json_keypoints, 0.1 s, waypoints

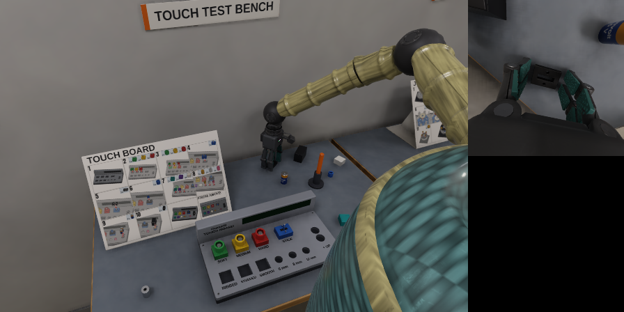R 835 -324 21, 0 -1 -100, -46 89 0, 63. Base. Camera 48 269 799, 70 -37 -61, -48 -88 -1
{"arm": {"points": [835.5, -323.1, 140.5, 854.2, -360.7, 20.7, 815.7, -287.0, 20.4]}, "base": [0.0, 0.0, 0.000]}

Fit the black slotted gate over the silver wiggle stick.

{"arm": {"points": [836.1, -323.8, 141.4, 845.6, -343.8, 21.5, 825.6, -305.4, 21.3]}, "base": [0.0, 0.0, -0.001]}
